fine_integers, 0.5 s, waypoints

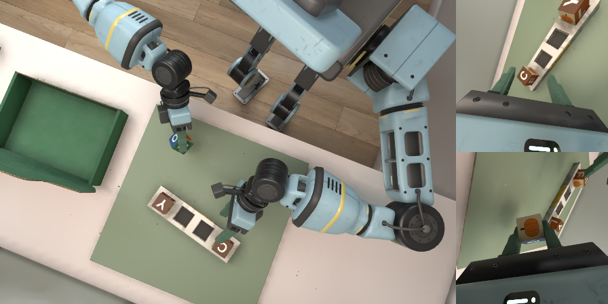R 482 -22 922, 52 46 -72, 31 68 67, 41. L 570 201 957, 70 -3 -71, -66 -40 -64, 66. Base. Camera 496 155 1839, -8 -7 -99, -65 76 0
48228,-2180,92174,6921,24867,8789,4087,56980,20141,95702,-21578,14322,-9120,6586,0,0,0

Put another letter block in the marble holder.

45440,979,92786,17897,25028,12352,3126,55006,17780,95757,-11881,21539,-6047,6586,-21,-1,1
